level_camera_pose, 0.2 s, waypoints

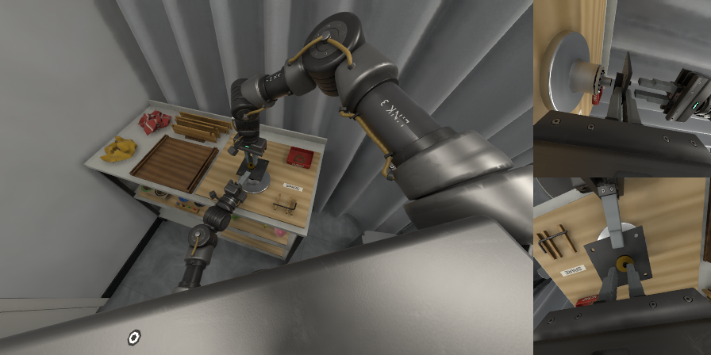R -59 560 457, 0 100 0, -92 0 39, 18. L -79 603 416, 46 0 89, 0 -100 0, 5. Head -13 56. Camera 715, 0 83 56, 100 0 0
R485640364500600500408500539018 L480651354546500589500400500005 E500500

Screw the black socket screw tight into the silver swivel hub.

R485642364500600500408500540018 L480652354546500589500400500000 E501500
